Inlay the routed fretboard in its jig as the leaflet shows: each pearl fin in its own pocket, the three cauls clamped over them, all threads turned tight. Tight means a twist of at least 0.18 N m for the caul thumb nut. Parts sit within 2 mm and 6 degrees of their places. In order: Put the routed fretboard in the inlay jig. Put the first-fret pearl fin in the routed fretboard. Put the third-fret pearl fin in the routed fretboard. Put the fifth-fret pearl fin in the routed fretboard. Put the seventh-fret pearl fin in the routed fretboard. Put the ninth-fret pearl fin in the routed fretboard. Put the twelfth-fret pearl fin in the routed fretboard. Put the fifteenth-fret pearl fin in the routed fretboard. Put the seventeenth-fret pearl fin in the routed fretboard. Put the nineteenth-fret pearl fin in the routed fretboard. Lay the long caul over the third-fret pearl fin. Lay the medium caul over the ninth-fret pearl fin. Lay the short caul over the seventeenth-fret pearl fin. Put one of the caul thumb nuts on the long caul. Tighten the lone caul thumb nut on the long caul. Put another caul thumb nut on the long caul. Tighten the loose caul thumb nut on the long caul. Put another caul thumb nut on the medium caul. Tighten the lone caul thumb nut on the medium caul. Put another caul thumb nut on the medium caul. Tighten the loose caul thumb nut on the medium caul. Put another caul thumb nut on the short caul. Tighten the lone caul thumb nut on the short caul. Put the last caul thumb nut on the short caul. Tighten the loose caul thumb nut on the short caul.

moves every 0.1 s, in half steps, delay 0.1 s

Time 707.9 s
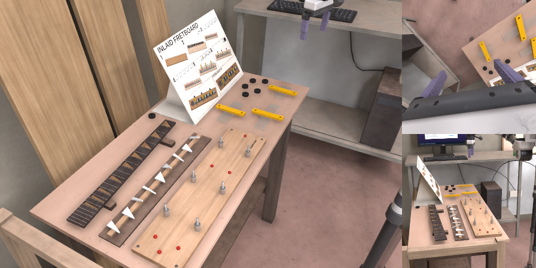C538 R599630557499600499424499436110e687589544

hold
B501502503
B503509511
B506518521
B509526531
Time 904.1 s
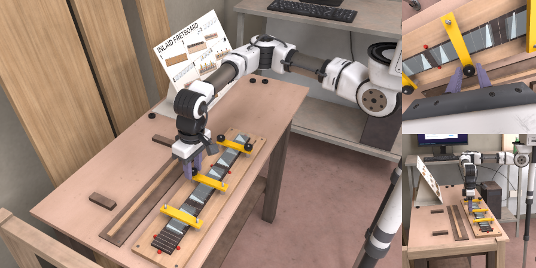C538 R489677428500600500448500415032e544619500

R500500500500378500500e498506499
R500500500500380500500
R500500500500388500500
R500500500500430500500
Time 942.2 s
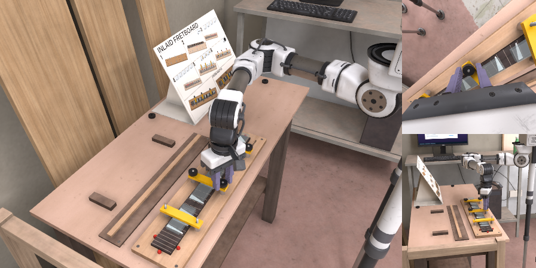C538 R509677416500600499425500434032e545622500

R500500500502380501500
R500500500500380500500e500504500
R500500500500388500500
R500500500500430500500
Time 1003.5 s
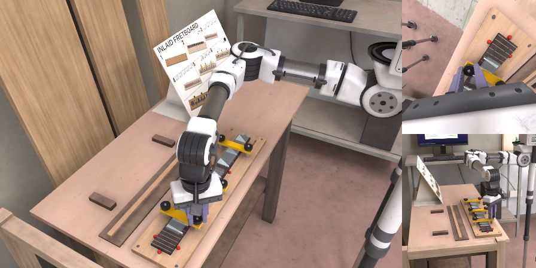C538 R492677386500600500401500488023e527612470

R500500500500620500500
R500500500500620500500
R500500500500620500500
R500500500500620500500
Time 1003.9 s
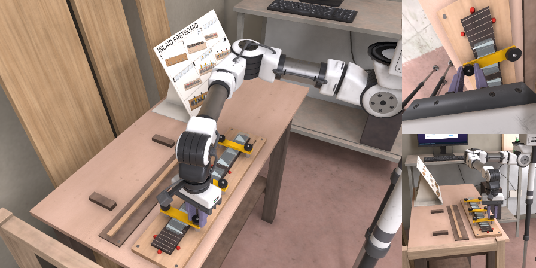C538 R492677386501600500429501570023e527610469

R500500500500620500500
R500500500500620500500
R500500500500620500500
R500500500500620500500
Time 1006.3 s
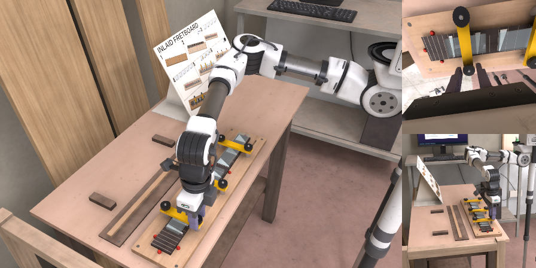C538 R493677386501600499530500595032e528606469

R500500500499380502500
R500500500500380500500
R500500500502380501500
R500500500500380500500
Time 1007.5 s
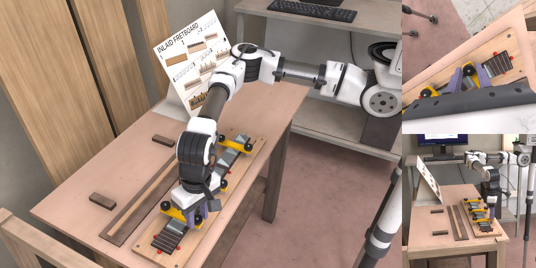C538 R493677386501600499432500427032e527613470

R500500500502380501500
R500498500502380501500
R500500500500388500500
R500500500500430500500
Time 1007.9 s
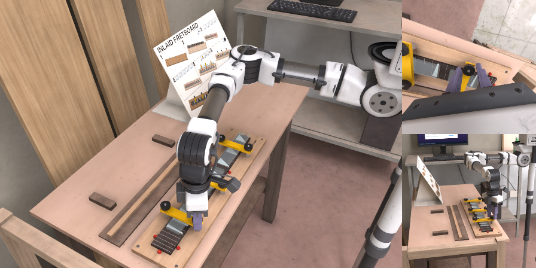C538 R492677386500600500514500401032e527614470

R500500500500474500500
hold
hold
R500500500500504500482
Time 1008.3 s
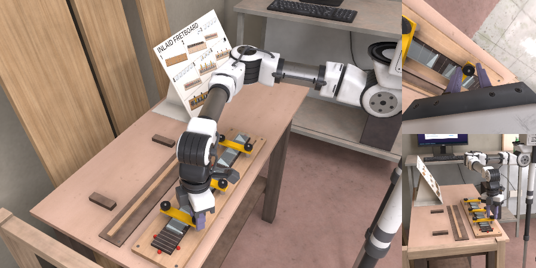C538 R492677386500600500535500406032e527614470

R500500500500510500500
R500500500500526500500
R500500500500544500500
R500500500500576500500
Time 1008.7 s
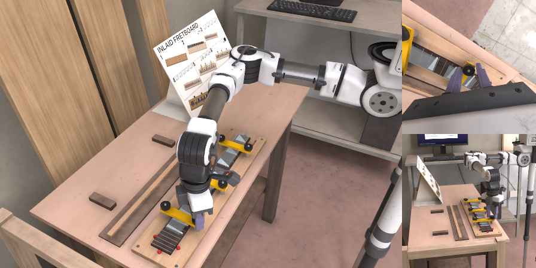C538 R492677386500600500521500402030e527614470

R500500500498604499500
R500500500498616499500
R500500500500620500500
R501500498500620500500e500500500
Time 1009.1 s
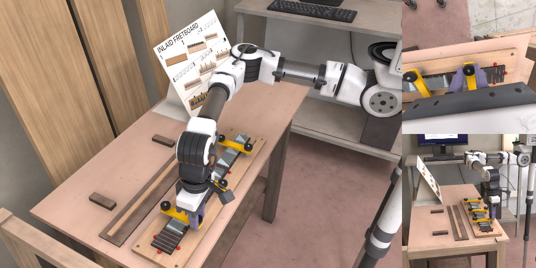C538 R492677386501600499448500415025e527613470

R501500498500620500500
R500500500500620500500
R500500500500620500500
R500500500500622500500
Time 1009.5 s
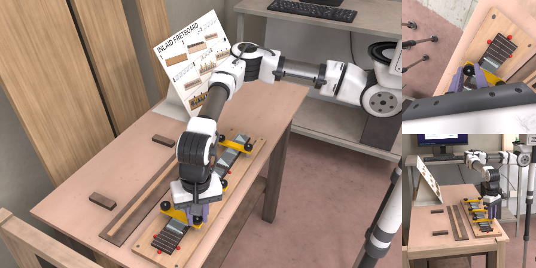C538 R492677386500600500401500488025e527612470

R501500498500622500500
R501500498500620500500
R500500500500620500500
R500500500500620500500
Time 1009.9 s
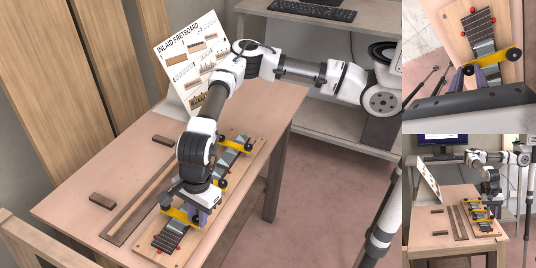C538 R493677386500600500429501570025e527610470

R500500500500620500500
R500500500500620500500
R500500500500620500500e500498500
R500500500500620500500
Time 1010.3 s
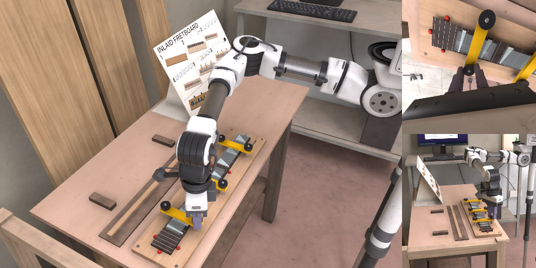C538 R493677386500600500511500599025e527607469

R500500500500620500500
R500500500500620500500
R500502500500622500500
R500502500500622500500
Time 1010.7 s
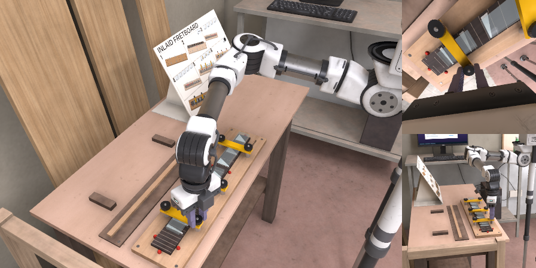C538 R492677386501600500584500554025e528606469

R500502500500612500500
R500502500500570500500
hold
R500500500500504500500
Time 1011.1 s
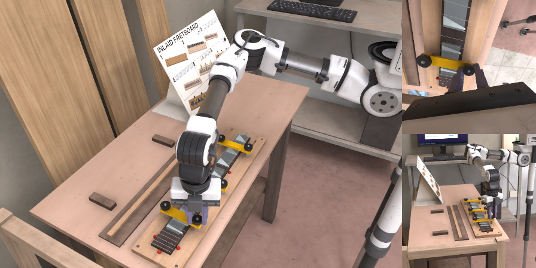C538 R492677386501600499600499492025e528603468

hold
hold
R500500500500500500510
R500500500500500500507
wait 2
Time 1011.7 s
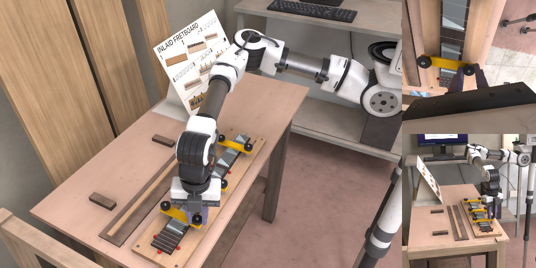C538 R492677386501600499600499491028e528603468

R500500500500492500500
R500500500500452500500
R500500500499412502500
R500502500499394502500
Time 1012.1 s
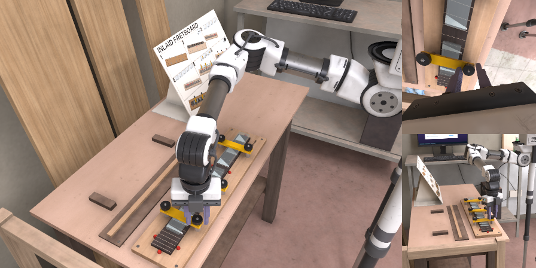C538 R493677386501600499600499506032e528603468

R500502500500388500500
R500500500500388500500
R500498500500388500500
R500500500502388501500
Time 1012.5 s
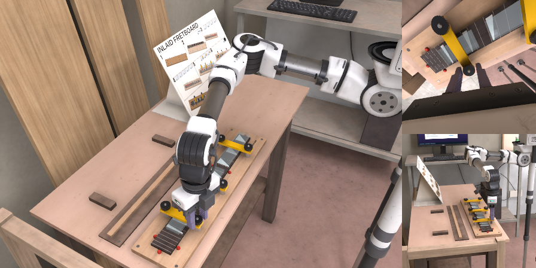C538 R492677386500600499564501577032e528606469

R498500499502388501500
R500500500500388500500
R500500500500388500500
R500500500500390500500
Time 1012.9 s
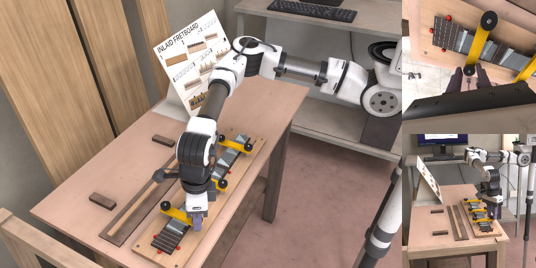C538 R492677386500600500486500599032e527608469

R500500500500390500500
R500500500500388500500
R500500500500388500500e499516502
R500500500500388500500
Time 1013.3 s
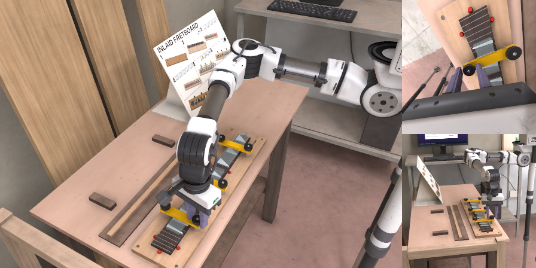C538 R492677386500600500417500556032e527610470

R500500500500388500500
R500500500500388500500
R500500500500388500500
R500500500500390500500
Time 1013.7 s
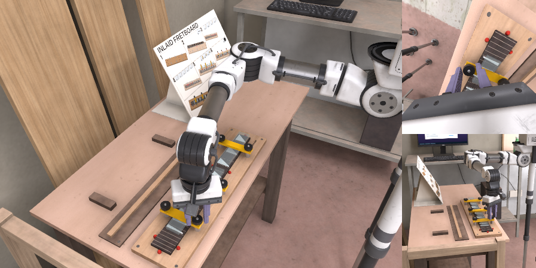C538 R492677386500600499403500476032e527612470

R500500500500390500500
R500500500500388500500
R500500500500388500500
R500500500502388501500
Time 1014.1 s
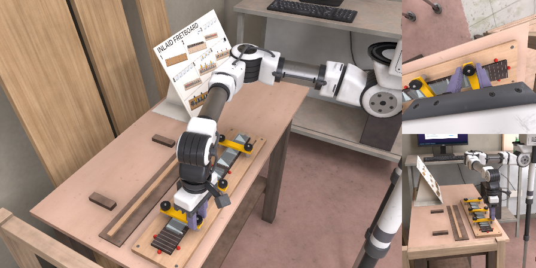C538 R492677386500600499452499412032e527613470

R500500500502396501500
R501500498500434500500
hold
hold
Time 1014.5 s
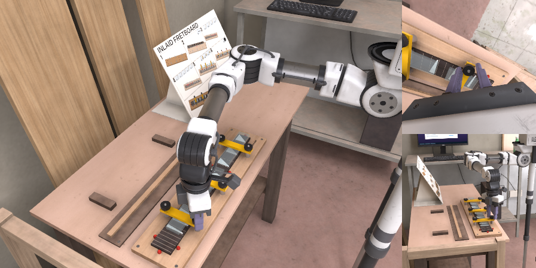C538 R493677386500600499520499402032e527614470

hold
R500500500500500500482
hold
hold
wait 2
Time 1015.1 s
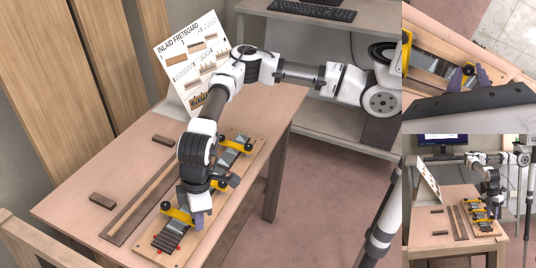C538 R492677386500600499521499402026e527614470

hold
R500500500500526500500
R500500500500570500500
R500500500500600500500
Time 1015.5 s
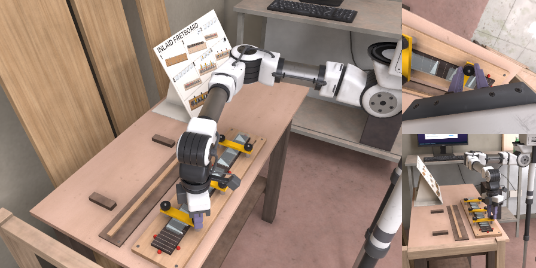C538 R492677386500600500506500400025e527614470

R500500500500610500500e500500500
R500500500498612499500
R501500498498612499500
R500500500500612500500
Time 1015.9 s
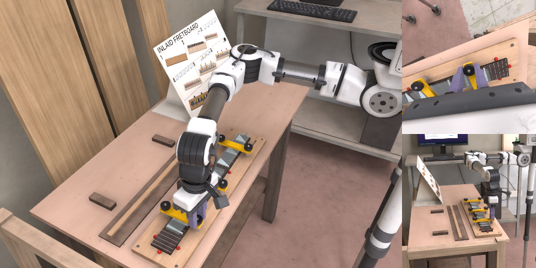C538 R492677386501600499432500427025e527613470

R500500500500610500500
R500500500500610500500
R500500500500612500500
R500500500500612500500
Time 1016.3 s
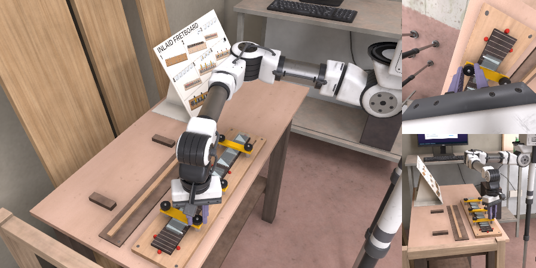C538 R492677386500600499400500501024e527612470

R500500500500612500500
R500500500500612500500e500498500
R500500500500612500500
R500500500500612500500
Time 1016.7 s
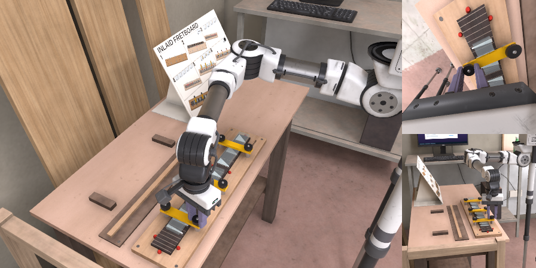C538 R492677386500600500434501575024e527610470

R500500500500612500500
R500500500500612500500
R500500500500612500500
R500500500500612500500
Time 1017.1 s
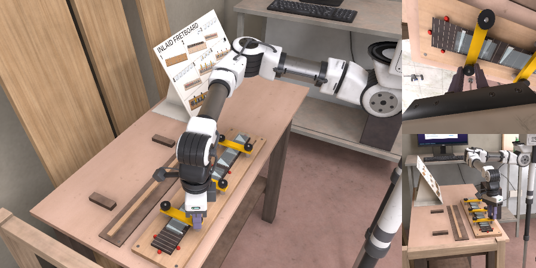C538 R492677386500600500511500599025e527608469

R500500500500612500500
R500500500500614500500
R500500500500614500500
R500500500500612500500
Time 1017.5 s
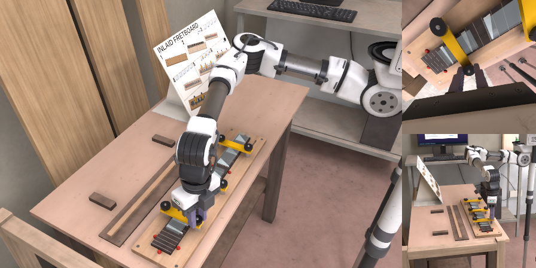C538 R493677386500600499581500559024e528605469

R500500500500614500500e501492498
R500500500500590500500
R500500500500544500500
hold
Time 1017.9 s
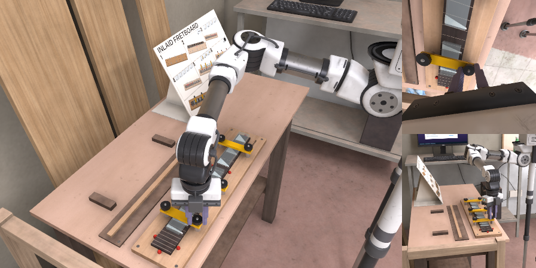C538 R492677386500600500600500493024e528603468

hold
R499500502500500500515
hold
hold
hold
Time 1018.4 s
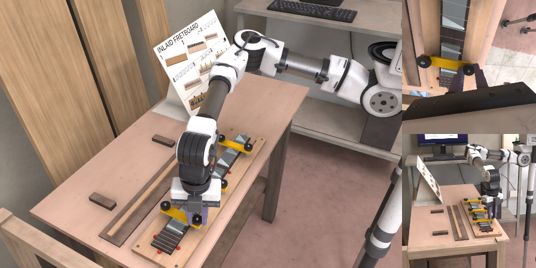C538 R492677386500600500600500491024e528603468

hold
hold
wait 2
R501482498
R503462499
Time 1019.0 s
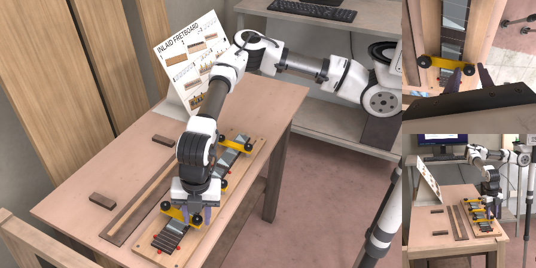C538 R492677386500600500600500491039e528603468

R510434496
R520414489
R534410480
R546422473
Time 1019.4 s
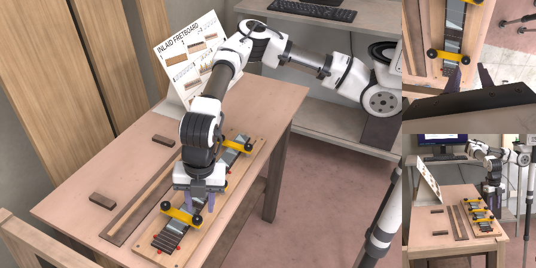C538 R495661384500600499600500491039e530596468

R542442476
R528462484
R515480491
hold
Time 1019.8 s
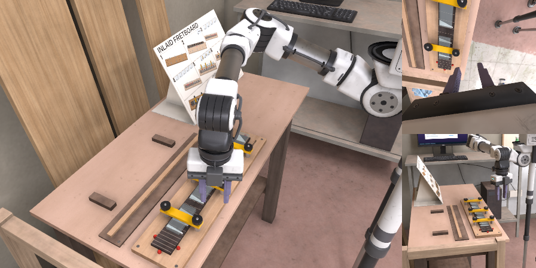C538 R503650380500600499600500491039e532588466

hold
hold
hold
hold
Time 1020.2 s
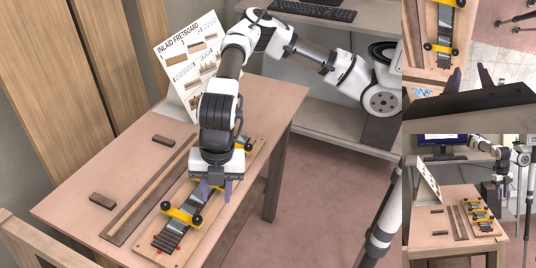C538 R503650380500600499600500491039e532588466

hold
hold
hold
hold
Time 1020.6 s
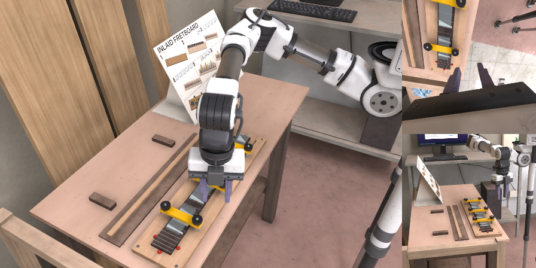C538 R503650380500600499600500491039e532588466

done
